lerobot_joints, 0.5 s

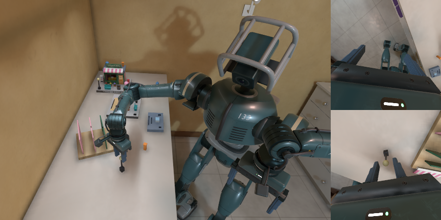R joints 61 59 -58 107 79 -100 42, 437 -298 886, -1 1 -100, 2 -100 -1, 38. L joints -26 135 51 114 132 -87 52, 360 211 1110, 0 0 -100, 0 -100 0, 110. Torso joints 344. Base. Camera 777 227 1624, -61 -51 -60, -68 72 7
{"right_j1.pos": 61.0, "right_j2.pos": 59.0, "right_j3.pos": -58.0, "right_j4.pos": 106.6, "right_j5.pos": 78.8, "right_j6.pos": -100.2, "right_j7.pos": 41.7, "right_grip.pos": 35, "left_j1.pos": -26.2, "left_j2.pos": 134.7, "left_j3.pos": 51.2, "left_j4.pos": 113.5, "left_j5.pos": 131.9, "left_j6.pos": -87.1, "left_j7.pos": 52.0, "left_grip.pos": 100, "t1.pos": 344.4, "forward.pos": 0.0, "left.pos": 0.0, "turn_left.pos": 0.0}

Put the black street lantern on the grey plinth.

{"right_j1.pos": 54.5, "right_j2.pos": 58.0, "right_j3.pos": -60.8, "right_j4.pos": 104.2, "right_j5.pos": 73.1, "right_j6.pos": -92.4, "right_j7.pos": 40.2, "right_grip.pos": 35, "left_j1.pos": -26.2, "left_j2.pos": 134.7, "left_j3.pos": 51.1, "left_j4.pos": 113.5, "left_j5.pos": 131.9, "left_j6.pos": -87.1, "left_j7.pos": 52.0, "left_grip.pos": 100, "t1.pos": 344.4, "forward.pos": -0.1, "left.pos": -0.1, "turn_left.pos": 0.0}
